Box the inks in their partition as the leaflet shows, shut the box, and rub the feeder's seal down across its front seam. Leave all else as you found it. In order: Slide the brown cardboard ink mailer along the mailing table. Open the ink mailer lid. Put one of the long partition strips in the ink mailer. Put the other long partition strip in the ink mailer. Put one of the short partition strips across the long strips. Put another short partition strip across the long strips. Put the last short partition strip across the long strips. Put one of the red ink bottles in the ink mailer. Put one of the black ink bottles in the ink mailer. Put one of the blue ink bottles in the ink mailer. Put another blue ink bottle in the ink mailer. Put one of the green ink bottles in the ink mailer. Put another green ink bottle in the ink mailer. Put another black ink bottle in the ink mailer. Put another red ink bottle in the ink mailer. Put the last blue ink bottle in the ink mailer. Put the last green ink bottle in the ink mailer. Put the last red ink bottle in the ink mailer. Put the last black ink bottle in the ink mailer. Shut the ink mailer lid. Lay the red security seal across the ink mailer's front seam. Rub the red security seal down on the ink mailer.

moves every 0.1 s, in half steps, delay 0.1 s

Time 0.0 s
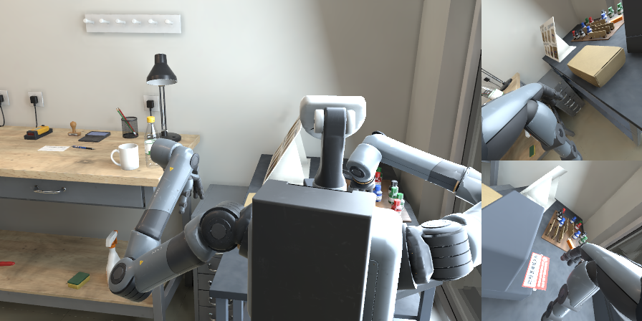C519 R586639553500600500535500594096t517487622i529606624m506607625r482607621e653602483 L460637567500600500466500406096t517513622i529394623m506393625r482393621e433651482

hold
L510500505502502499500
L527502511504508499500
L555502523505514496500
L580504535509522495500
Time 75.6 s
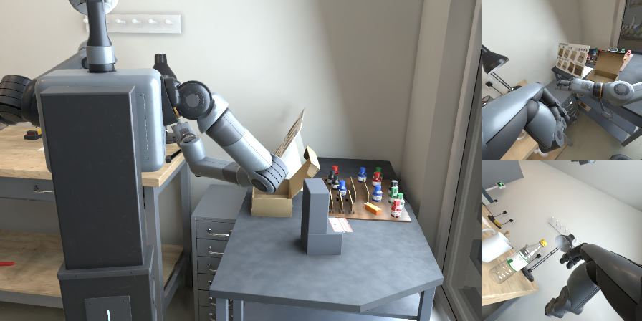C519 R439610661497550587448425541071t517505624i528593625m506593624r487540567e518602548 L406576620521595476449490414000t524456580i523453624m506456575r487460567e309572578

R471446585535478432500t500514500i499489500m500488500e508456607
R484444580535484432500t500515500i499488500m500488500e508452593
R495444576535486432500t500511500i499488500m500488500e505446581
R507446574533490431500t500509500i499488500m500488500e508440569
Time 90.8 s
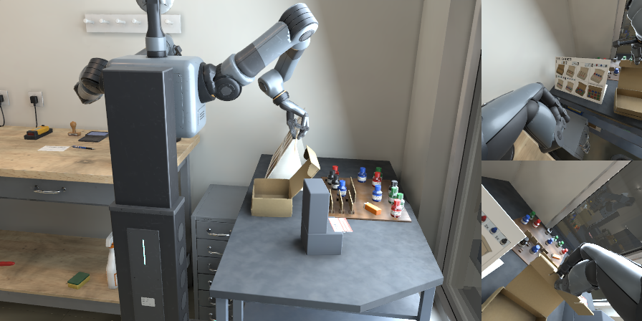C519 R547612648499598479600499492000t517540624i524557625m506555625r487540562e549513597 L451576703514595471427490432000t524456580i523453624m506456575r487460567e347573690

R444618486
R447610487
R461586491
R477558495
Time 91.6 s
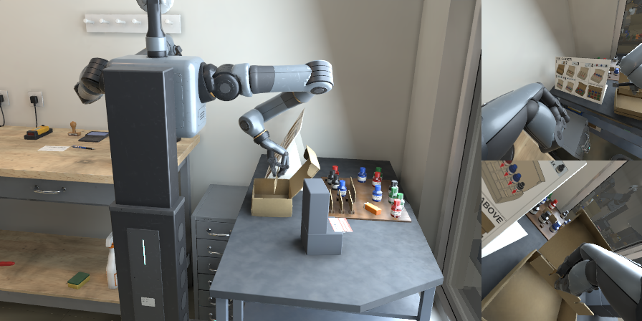C519 R534643644498598479600500493000t517540624i524557625m506555625r487540562e560546604 L451576703514595471427490432000t524456580i523453624m506456575r487460567e347573690

hold
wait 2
R501522497501488497500t501504499m500499500r500501500
R501548497501480496500t501503499i500498499
R501564497499486496500r500500501
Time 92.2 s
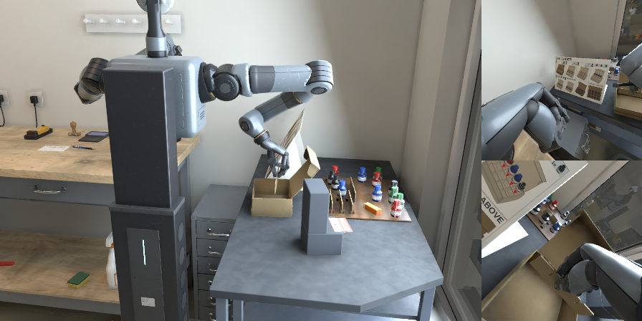C519 R534647644502598479600498500000t517540624i524557625m506556625r487541561e560550604 L451576703514595471427490432000t524456580i523453624m506456575r487460567e347573690

R499568498499494498500
R499564498t500503499r500500502
R500552500
R500530500t500502499
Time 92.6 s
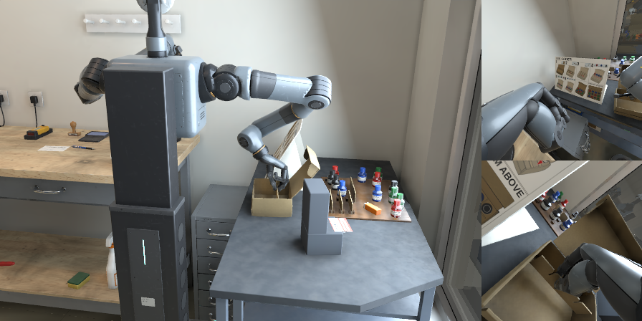C519 R535661644503598479600498503000t517540624i524557625m506556625r487541563e560562605 L451576703514595471427490432000t524456580i523453624m506456575r487460567e347573690

hold
R497500499
Ri500499500r500499501
hold
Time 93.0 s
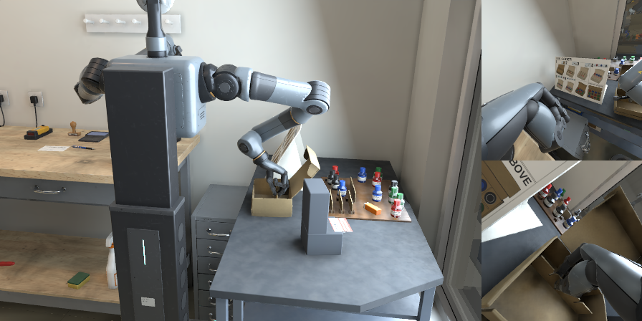C519 R534662644503598479600498503000t517540624i524556625m506556625r487541564e559563605 L451576703514595471427490432000t524456580i523453624m506456575r487460567e347573690

hold
R500502500496504501500
R500504500492506501500
R500506500
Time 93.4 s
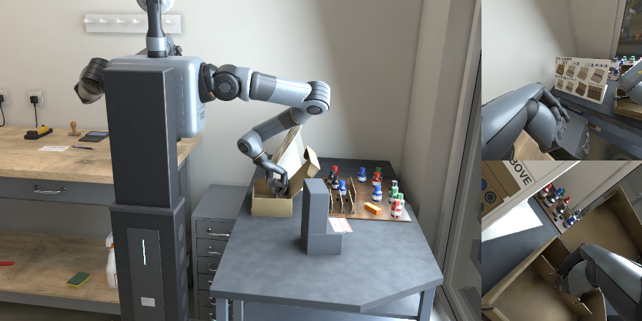C519 R534663644502597476600498501000t517540624i524557625m506556625r487540565e559564606 L451576702514595471427490432000t524456580i523453624m506456575r487460567e347573690

R501508502
R500506500t500501500i500499500m500499500
Rt500499500i500501500m500501500
Rt500498500i500502500m500502500
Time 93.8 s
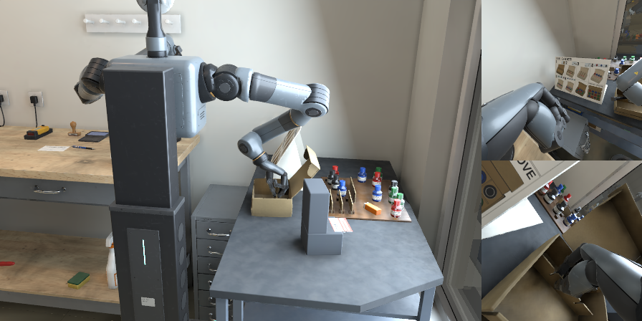C519 R534664644502597475600498500001t516539624i524557625m506556625r487540565e559565606 L451576702514595471427490432000t524456580i523453624m506456575r487460567e347573690

Rt500498500i500503500m500503500
Rt500497500i500503500m500503500
Rt500493500i500505500m500505500r500500501
Rt500494500i500502500
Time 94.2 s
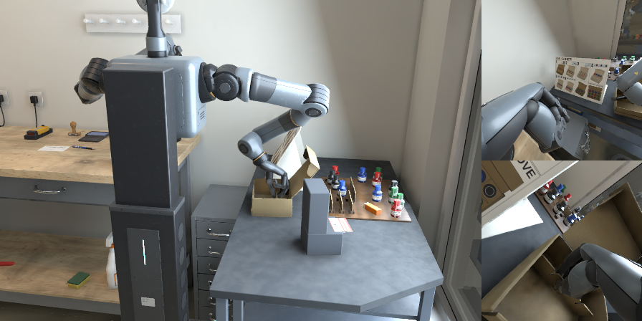C519 R534664644502597475600498500006t516537624i525560625m506559625r487540565e559565606 L451576703514595471427490432000t524456580i523453624m506456575r487460567e347573690

Rt500496500r500500502
hold
Rm500500499
hold
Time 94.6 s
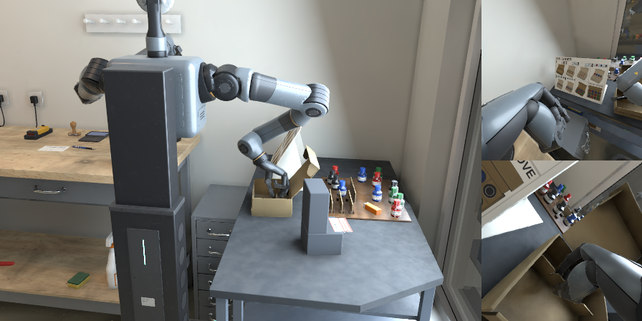C519 R534664644502597475600498500014t516532624i525562625m506562625r487540566e559565606 L451576703514595471427490432000t524456580i523453624m506456575r487460567e347573690

hold
hold
hold
R500488500
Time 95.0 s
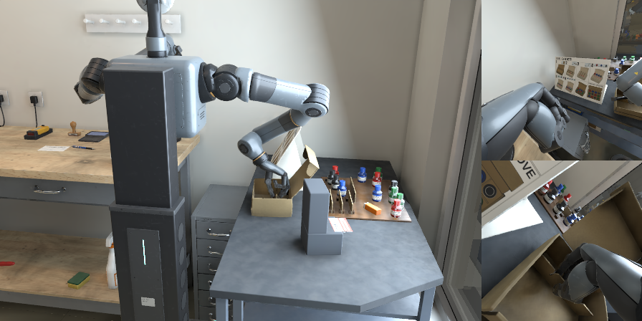C519 R534664644502597475600498500014t516532624i525562625m506562624r487540567e559565606 L451576703514595471427490432000t524456580i523453624m506456575r487460567e347573690

R500474500
R500456500
R503436503
R512414517500502500500
